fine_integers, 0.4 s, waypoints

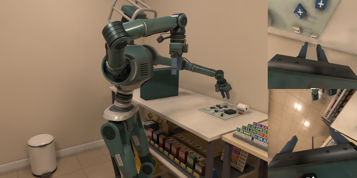R 342 -237 397, 0 0 -100, 0 100 0, 110. L 583 588 64, 29 37 -88, -80 60 -1, 30. Base. Camera 522 -1229 562, -35 90 -24, 93 36 -2
34240,-23677,39746,4,-31415,1,11000,58271,58833,6360,-12033,24010,2885,3024,0,0,0

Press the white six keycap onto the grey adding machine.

34240,-23703,39738,5,-31416,2,11000,58277,58889,5918,-12117,24054,2852,3024,0,37,7
